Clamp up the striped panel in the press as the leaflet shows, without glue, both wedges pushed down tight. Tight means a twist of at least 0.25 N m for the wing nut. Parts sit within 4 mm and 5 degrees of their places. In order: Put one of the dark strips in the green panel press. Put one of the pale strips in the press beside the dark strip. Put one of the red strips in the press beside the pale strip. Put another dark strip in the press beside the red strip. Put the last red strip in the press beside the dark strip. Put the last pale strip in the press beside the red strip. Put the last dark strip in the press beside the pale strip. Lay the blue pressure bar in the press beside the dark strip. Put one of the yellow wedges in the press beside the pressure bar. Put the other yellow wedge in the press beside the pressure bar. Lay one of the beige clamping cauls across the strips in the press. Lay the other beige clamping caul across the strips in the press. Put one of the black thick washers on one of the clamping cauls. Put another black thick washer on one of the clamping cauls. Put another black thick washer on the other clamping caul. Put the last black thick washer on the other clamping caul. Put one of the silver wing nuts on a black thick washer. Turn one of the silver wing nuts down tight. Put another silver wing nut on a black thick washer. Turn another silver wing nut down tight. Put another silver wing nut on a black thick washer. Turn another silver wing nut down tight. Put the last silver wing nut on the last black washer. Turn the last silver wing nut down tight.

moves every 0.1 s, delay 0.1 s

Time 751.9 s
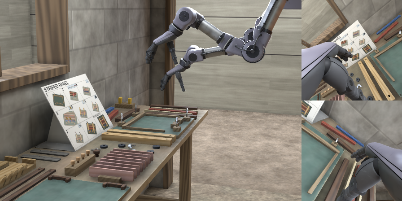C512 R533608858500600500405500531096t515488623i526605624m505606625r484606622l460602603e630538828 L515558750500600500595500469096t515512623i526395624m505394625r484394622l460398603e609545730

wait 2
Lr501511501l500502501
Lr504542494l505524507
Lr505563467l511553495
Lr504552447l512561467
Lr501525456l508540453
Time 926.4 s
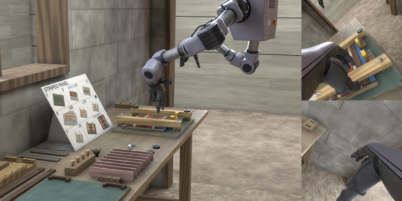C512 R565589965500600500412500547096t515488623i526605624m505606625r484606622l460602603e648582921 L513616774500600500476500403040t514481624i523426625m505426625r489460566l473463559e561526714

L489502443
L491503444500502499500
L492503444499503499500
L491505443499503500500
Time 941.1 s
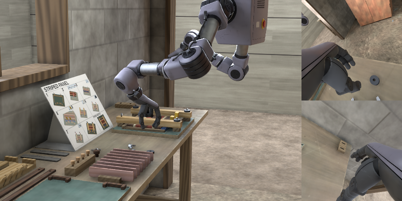C512 R536589903500600500412500547096t515488623i526605624m505606625r484606622l460602603e620582859 L500621711499600501412500452041t515481624i523425625m505425625r489460566l473462559e542549659

L501535500
L501526500
L499514500
hold
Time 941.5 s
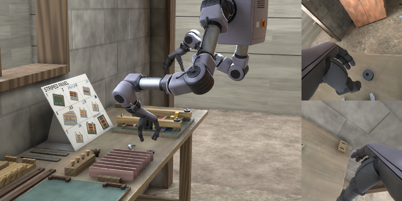C512 R536589903500600500412500547096t515488623i526605624m505606625r484606622l460602603e620582859 L500634711500600500411500454041t515481624i523425625m505425625r489460566l473462559e547565671

hold
hold
L503506494
L507512488
L508517487
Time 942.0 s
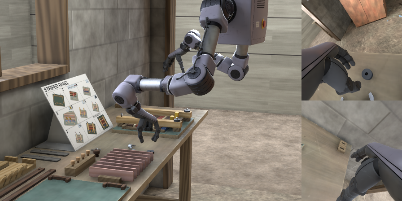C512 R536589903500600500412500547096t515488623i526605624m505606625r484606622l460602603e620582859 L501635710500600500411500454041t515481624i523425625m505425625r489460566l473462559e548566672

L505520491
L502518496
L500514499
L500507500
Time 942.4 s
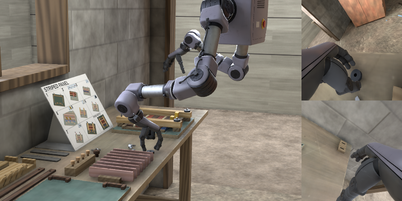C512 R536589903500600500412500547096t515488623i526605624m505606625r484606622l460602603e620582859 L503643706500600500411500454041t515481624i523425625m505425625r489460566l473462559e550568673

hold
L500500500
hold
Lt500499500i500501500m500502500
Lt500496500i500504500m500505500
hold
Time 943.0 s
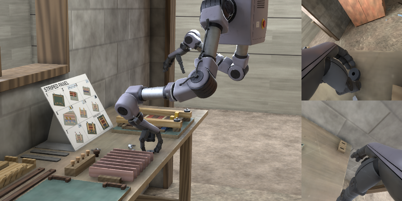C512 R536589903500600500412500547096t515488623i526605624m505606625r484606622l460602603e620582859 L503645706500600500411500454040t515481624i523426625m505426625r489460566l473462559e550569675

Lt500496500i500504500m500505500
Lt500497500i500504500m500505500
Lt500497500i500504500m500505500
Lt500497500i500504500m500505500
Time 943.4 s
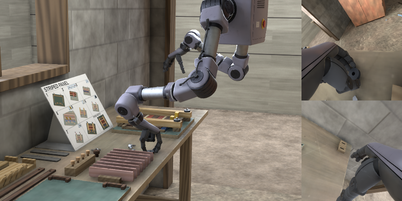C512 R536589903500600500412500547096t515488623i526605624m505606625r484606622l460602603e620582859 L503645706500600500411500454030t515477624i522431625m505433625r489460566l473462559e550569675

Lt500496500i500504500m500505500
Lt500501500i500504500m500500499
Li500505500m500499500
Lt500494499i500501500m500503499
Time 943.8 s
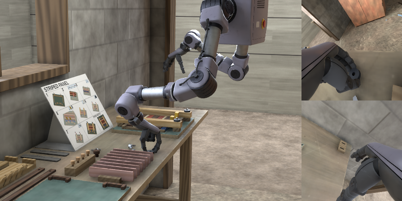C512 R536589903500600500412500547096t515488623i526605624m505606625r484606622l460602603e620582859 L503645706500600500411500454027t515477624i522435625m505435625r489460566l473462559e550569675

Lt501484497i500504499m500508498r500500497l500500498
Lt502478494i500506497m500510496
Lt501484496i500506498m500508497r500500497l500500497
L500498500t501485496i499507498m500509497r500500497
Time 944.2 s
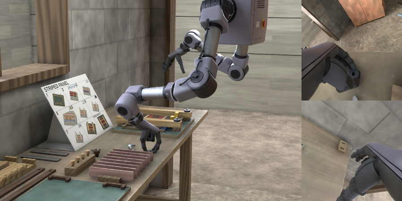C512 R536589903500600500412500547096t515488623i526605624m505606625r484606622l460602603e620582859 L503645706500600500411500454023t515474624i522435625m505435625r489460563l473462558e550569675

L500485500r500500497l500500498
L500469499l500500498
L499456499t501484496i499508498m500510496r500500497l500500498
L498448503500499500500t501482495i499509498m500511496l500500498
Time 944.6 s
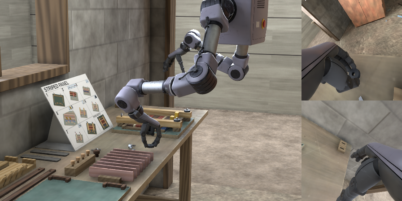C512 R536589903500600500412500547096t515488623i526605624m505606625r484606622l460602603e620582859 L503636706500600499411499454023t515474624i522435625m505435626r489460560l473462555e549564669

L494451517501496500500t502480494i499510497m500512495r500499497l500499498
L488460532501492499500t502478494l500499498
L482476546501489499500m500512495r500499498l500499498
L479489554501487500500r500499499
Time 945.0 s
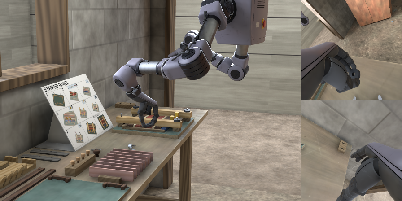C512 R536589902500600500412500547096t515488623i526605624m505606625r484606622l460602603e620582859 L499616715499600499415499447023t515474624i522436625m505436625r488459557l473461553e541550660

L479497556501487500500
L478498557500487500500r500498499l500499499
L476498557500486500500
L477498556500486500500
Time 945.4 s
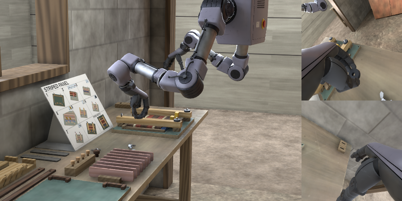C512 R536589902500600500412500547096t515488623i526605624m505606625r484606622l460602603e619582859 L490615740500600500427500431023t515474624i522436625m505436625r488457556l472461551e539571683

L478499555500487500500
L478500555500487501500
L478501555500487501500
L478502555500486501500
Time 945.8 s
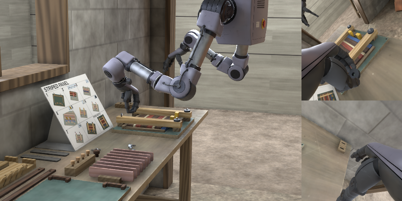C512 R536589903500600500412500547096t515488623i526605624m505606625r484606622l460602603e619582859 L480614764501600500443500418023t515474624i522436625m505436625r488457556l472460551e535581713

L478503555500486501500
L478503555500487501500
L480503549500488501500
L483504542500490501500
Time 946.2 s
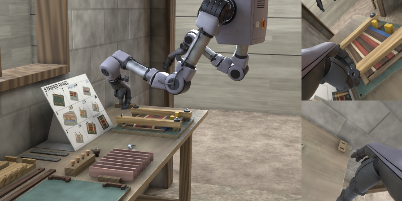C512 R536589903500600500412500547096t515488623i526605624m505606625r484606622l460602603e619582859 L471615788501600500460501408023t515474624i522436625m505436625r488457556l472460551e532580738

L488508529500493501500
L493512517500495502500
L497509506
hold
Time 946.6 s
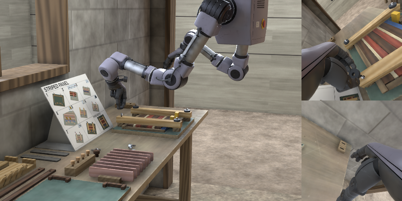C512 R536589903500600500412500547096t515488623i526605624m505606625r484606622l460602603e620582859 L466619800500600500469500405023t515474624i522436625m505436625r488457556l472460551e529576750

Lt502482495i499507498m500511496l500499500
Lt502485496i500506498m500509497
hold
hold
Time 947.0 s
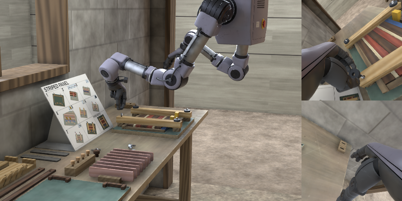C512 R536589903500600500412500547096t515488623i526605624m505606625r484606622l460602603e620582859 L466619800500600500469500405023t515474624i522436625m505436626r488457556l472459551e530576750

L503505498
L506509497
L505509497
L502507499
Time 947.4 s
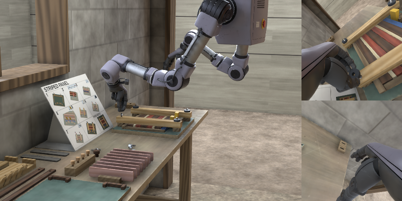C512 R537589903500600500412500547096t515488623i526605624m505606625r484606622l460602603e620582859 L468622799500600500469500405023t516474624i522436625m505436626r488457556l472459551e531577749

L500505500
L500504500
L500504500
L500504500
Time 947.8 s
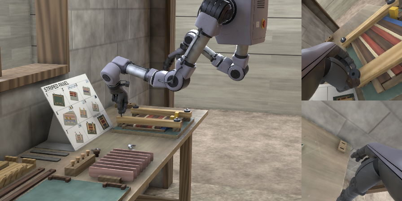C512 R536589903500600500412500547096t515488623i526605624m505606625r484606622l460602603e620582859 L468624799500600500469500405023t516474624i522436625m505436626r488457556l472459551e532578749

L500503500
hold
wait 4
L501500501
hold
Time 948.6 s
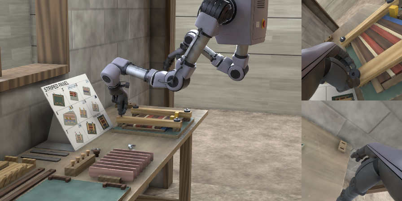C512 R536589903500600500412500547096t515488623i526605624m505606625r484606622l460602603e620582859 L468625799500600500469500405023t516474624i522436625m505436626r488457556l472459551e532578749

hold
hold
L500504500
L500508500
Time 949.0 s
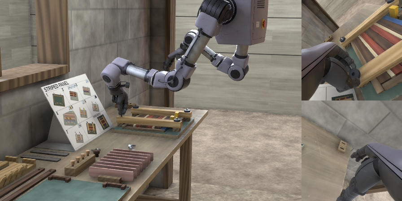C512 R536589903500600500412500547096t515488623i526605624m505606625r484606622l460602603e620582859 L468625799500600500469500405023t516474624i522436625m505436626r488457556l472459551e532578749

L500509500
L500507500
hold
hold
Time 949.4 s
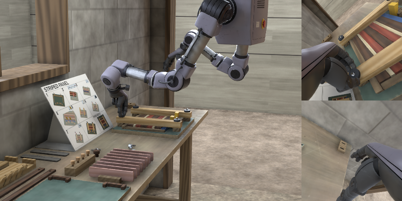C512 R536589903500600500412500547096t515488623i526605624m505606625r484606622l460602603e620582859 L468628799500600500469500405023t516474624i522436625m505436626r488457556l472459551e532578749

hold
Lt500492498i500503499m500505498
Lt500501500i500501500m500501500
Li500499500m500499500
hold
Lt500499500i500498500m500498500
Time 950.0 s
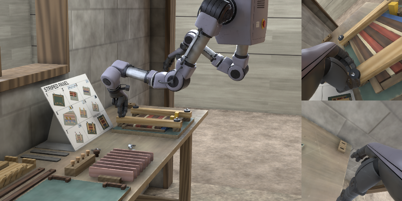C512 R536589903500600500412500547096t515488623i526605624m505606625r484606622l460602603e620582859 L468628799500600500469500405026t516476625i522435625m505435626r488457556l472459551e532578749

Lt500501500m500498500
Lt500504500i500495500m500494500
Lt500507500i501493500m500489500r500502504l500502504
Lt500505500i501493500m500489500r500501505l500501504
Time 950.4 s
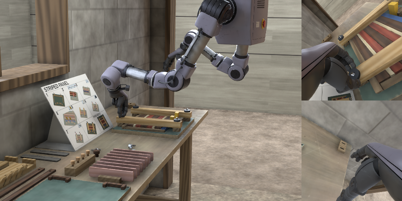C512 R536589903500600500412500547096t515488623i526605624m505606625r484606622l460602603e620582859 L468628799500600500469500405032t516478625i522431625m505431626r488457556l472459551e532578749

Lt500502500m500495500r500501505l500501504
Lm500501500r500501506l500501504
Lt500499500l500501504
L500497500r500501504l500501503
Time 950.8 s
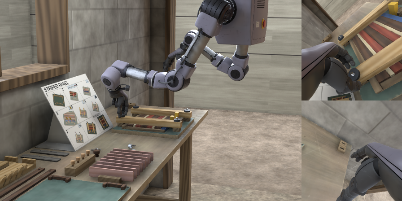C512 R536589903500600500412500547096t515488623i526605624m505606625r484606622l460602603e620582859 L468628799500600500469500405041t516482625i523426625m505424626r489459563l473461557e532578749

L500490500r500501502l500501502
L500486500
L500486500
L500491500
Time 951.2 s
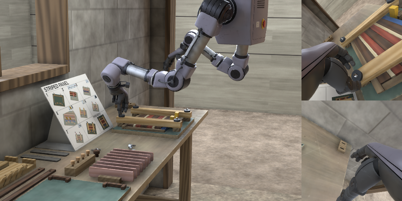C512 R536589903500600500412500547096t515488623i526605624m505606625r484606622l460602603e620582859 L468624799499600500469500405040t516481625i523426625m505426626r489460566l473462559e532578749

hold
hold
hold
L497492491500499500500t499496500i500503500m500504500
L494485480500497500500t499495500i500504500m500505500
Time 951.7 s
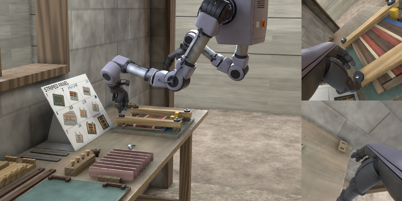C512 R536589903500600500412500547096t515488623i526605624m505606625r484606622l460602603e620582859 L468622799500600500469500405040t516481625i523426625m505426626r489460566l473462559e532578749

L489488464500494500500i500504500
L486495452500492499500t500495499m500503499
L484497444500491499500t500499500m500501500
L484497443500491500500i500501500
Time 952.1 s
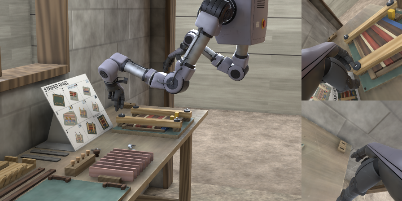C512 R536589903500600500412500547096t515488623i526605624m505606625r484606622l460602603e620582859 L464618785500600500477500403031t515476624i523430625m505431625r489460566l473462559e530579736

L484498442500491500500
L483498443500491500500
L483499445500491500500
L483500443500491500500
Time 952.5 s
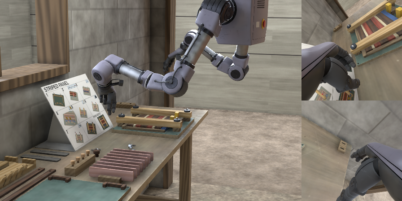C512 R536589902500600500412500547096t515488623i526605624m505606625r484606622l460602603e620582859 L457617760500600500490500400030t515476625i522431625m505431625r489460566l473462559e527577711

L484502443500491500500
L484503443500491500500
L484503443500491500500
L483503443500491500500
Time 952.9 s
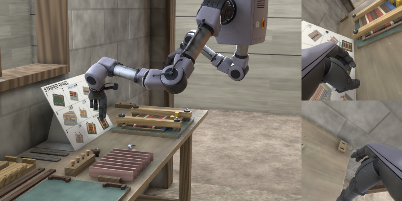C512 R536589903500600500412500547096t515488623i526605624m505606625r484606622l460602603e620582859 L449617735500600500504500400030t515476625i522431625m505431625r489460566l473462559e525567690

L484507445500491500500
L485512449500491500500
L490524467500494500500
L495535483
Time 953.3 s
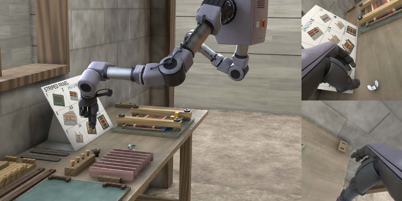C512 R536589902500600500412500547096t515488623i526605624m505606625r484606622l460602603e620582859 L442620711501600500518500402030t515476625i522431625m505431625r489460566l473462559e522558680

L499536496
L500526501
L500514500
hold
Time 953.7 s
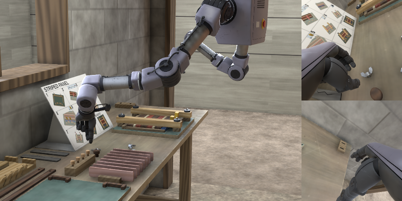C512 R536589903500600500412500547096t515488623i526605624m505606625r484606622l460602603e620582859 L441634707501600500520500402030t515476625i522431625m505431625r489460566l473462559e518561687

L500501500
hold
hold
L507502509500499500500
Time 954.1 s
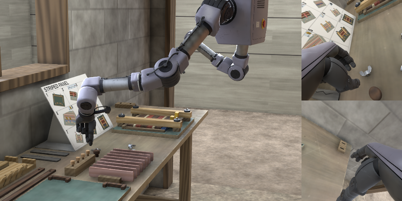C512 R536589903500600500412500547096t515488623i526605624m505606625r484606622l460602603e620582859 L441635706501600500520500402030t515476625i522431625m505431625r489460566l473462559e518562688

L514506516500499501500
L514511514
L508513509
L502511504
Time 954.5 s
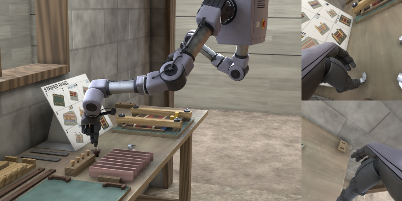C512 R537589903500600500412500547096t515488623i526605624m505606625r484606622l460602603e620582859 L446639712500600500521500402030t515476625i522431625m505431625r489460566l473462559e524565687

L501509501
hold
L501503500
L502503499
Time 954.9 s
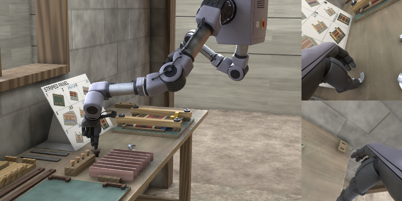C512 R536589902500600500412500547096t515488623i526605624m505606625r484606622l460602603e620582859 L445641712499600500521500402030t514475624i522431625m505431625r489460566l473462559e524566688

L502503497t501500500
L502503495
L502503495t501502500
L503503495
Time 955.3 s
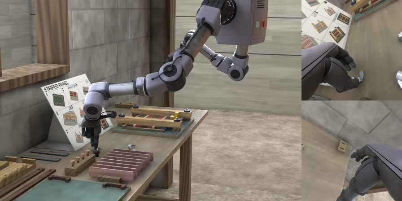C512 R536589903500600500412500547096t515488623i526605624m505606625r484606622l460602603e620582859 L446641711499600500521500402028t515474624i522431625m505431625r489460566l473462559e524565688

L503503496t501503501
L502504496
L502504495
L502502492t500499500
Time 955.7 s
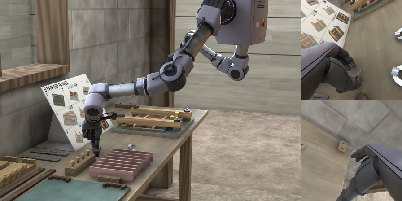C512 R536589902500600500412500547096t515488623i526605624m505606625r484606622l460602603e620582859 L446642709500600500521500402032t516478625i522431625m505431625r489460566l473462559e524565687

L502500489t500499500
L501500491t499499500
hold
hold
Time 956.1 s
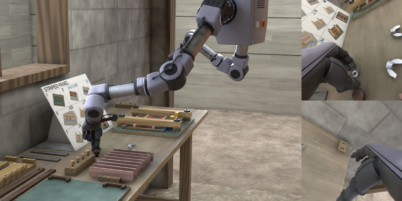C512 R536589902500600500412500547096t515488623i526605624m505606625r484606622l460602603e620582859 L447643705500600500521500402030t515476625i522431625m505431625r489460566l473462559e524564686

hold
hold
L500505501500493500500
L501508502500487499500
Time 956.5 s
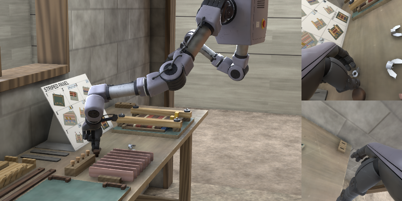C512 R536589903500600500412500547096t515488623i526605624m505606625r484606622l460602603e620582859 L447643705500600500522500402030t515476625i522431625m505431625r489460566l473462559e524564686

L502507502500491499500
hold
hold
Lt500499499
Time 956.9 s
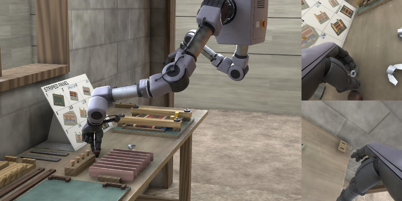C512 R536589902500600500412500547096t515488623i526605624m505606625r484606622l460602603e620582859 L447645706501600500533499405031t515477625i522431625m505431625r489460566l473462559e526565685

hold
hold
L500502500t500499500
Lm500499500
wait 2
Lt500498500i500502500m500503500
Lt500496500i500504500m500504500
Lm500505500
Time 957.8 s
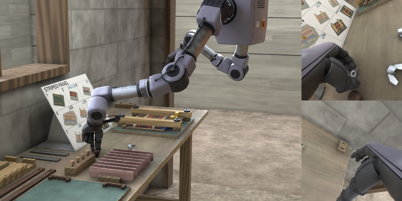C512 R536589902500600500412500547096t515488623i526605624m505606625r484606622l460602603e620582859 L447645706501600500532500405029t515475624i522431625m505432625r489460566l473462559e526565685

Lt500495500i500504500m500505500
Li500504500m500505500
Lt499495500i500504500m500505500
Lt499494500i500504500m500505500
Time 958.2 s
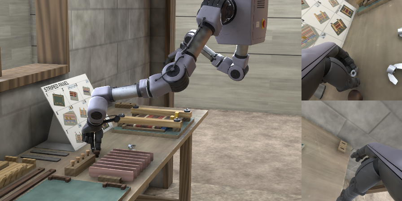C512 R536589902500600500412500547096t515488623i526605624m505606625r484606622l460602603e620582859 L447645706501600499533499405021t516474625i522436625m505438625r489460566l473462559e526565685

Lt499494500i500504500m500505500
Lt499493499i500504500m500505500
Lt500492499i500505500m500505500
Lt500491499i500505500m500505500
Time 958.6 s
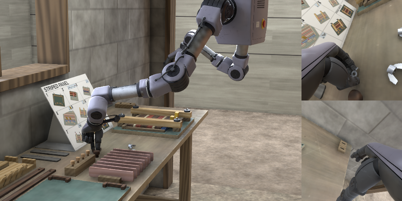C512 R536589902500600500412500547096t515488623i526605624m505606625r484606622l460602603e620582859 L447645705501600499532499405013t515471625i522441625m505444625r489460566l473462559e526565685

Lt500497499i500503500m500500499
Lt500491498i500502499m500502499
Lt501486496i500504498m500504497r500500497l500500498
Lt501481494i500506497m500507497
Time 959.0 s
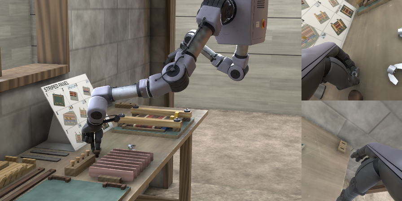C512 R536589902500600500412500547096t515488623i526605624m505606625r484606622l460602603e620582859 L447645706501600499532499405012t515471625i521443626m505445625r489460566l473462559e526565685

Lr500500497l500500497
L501495502i499508497m500507497r500500497
L501482501t502484495l500500498
L499466499t501489497i499507498m500505498r500500497l500500498
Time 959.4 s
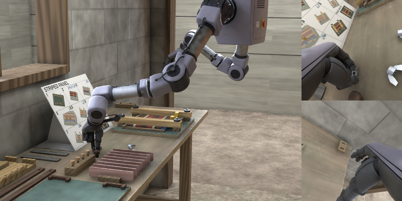C512 R537589903500600500412500547096t515488623i526605624m505606625r484606622l460602603e620582859 L447643706501600500532500405009t515468624i521442625m505446625r489460562l473462556e527565684

L499455499500499500500r500499497l500500498
L496456510500500500500t502487496i499508497m500506497l500500498
L490468526501502500500t502485496i499509497m500507497r500499497l500499498
L484481538501503500500t502487496i499508497r500499498l500499498
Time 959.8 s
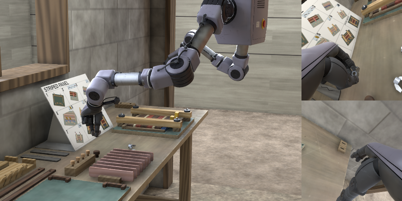C512 R536589902500600500412500547096t515488623i526605624m505606625r484606622l460602603e620582859 L446625709500600499532499405009t515468624i521442625m505446625r488459558l473462554e529559674

L482492543500503500500t501489497i499507498m500505498l500499498
L484499540500503500500r500499499
L486501534500502500500t501488497r500499499l500499499
L490501523500502500500t501489497r500499499
